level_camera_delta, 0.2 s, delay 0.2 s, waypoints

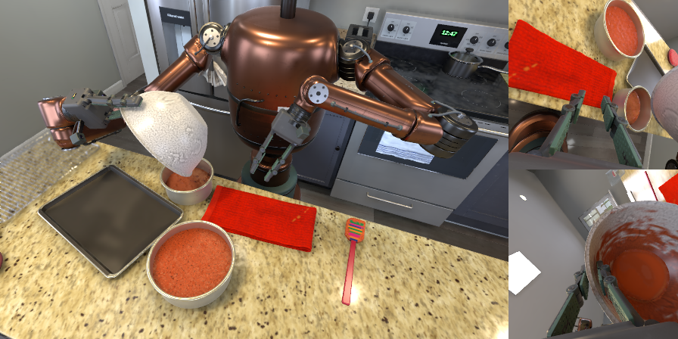R -261 363 577, 93 -26 -26, 32 91 26, 18. L 49 576 592, -47 83 -32, -88 -41 24, 37. Camera 712, 3 70 72, 100 -4 0

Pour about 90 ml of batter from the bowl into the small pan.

R455520470521493464483 L500500501500500499499
